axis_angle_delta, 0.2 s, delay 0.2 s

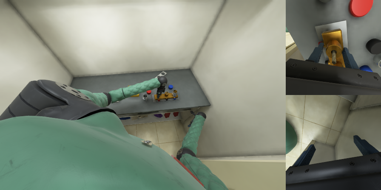R 732 -233 577, 0 0 -100, 95 -30 0, 110. L 673 217 865, 0 0 -100, 96 29 0, 54. Base. Head 34 55. Camera 122 42 1678, 46 32 -83, 56 -83 0

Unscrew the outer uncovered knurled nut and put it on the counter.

right position: 0.0 0.0 0.0
left position: 0.1 0.2 0.0; rotation: 0.00 0.00 -1.00 49.0
base: 0.0 0.0 0.0
